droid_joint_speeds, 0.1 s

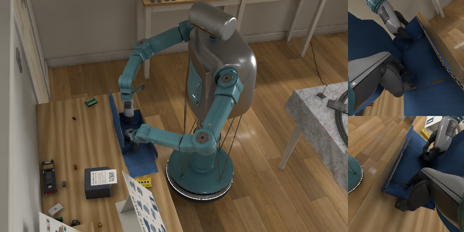R joints 72 12 -79 77 69 -72 -14, 483 -1 39, -8 -32 -95, 22 92 -33, 28, tips 15 13 125, 15 69 125, 6 44 70. L joints 66 50 -79 92 87 -41 -37, 519 187 32, 11 0 -99, -38 93 -4, 0, tips 19 -36 107, 19 -50 107, 6 -45 62. Torso joints 299. Base. Camera 744 1349 1453, -25 -66 -71, -96 29 7

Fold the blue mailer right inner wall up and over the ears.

[0.00, 0.02, 0.01, 0.01, 0.01, -0.01, -0.01, 0.79, 0.000, 0.015, -0.008, 0.000, -0.021, -0.007, 0.000, 0.000, 0.000, 0.00, 0.00, 0.00, 0.00, 0.00, 0.00, 0.00, 0.99, 0.000, 0.000, 0.000, 0.000, 0.000, 0.000, 0.000, 0.000, 0.000, 0.000, 0.000, 0.000, 0.00]
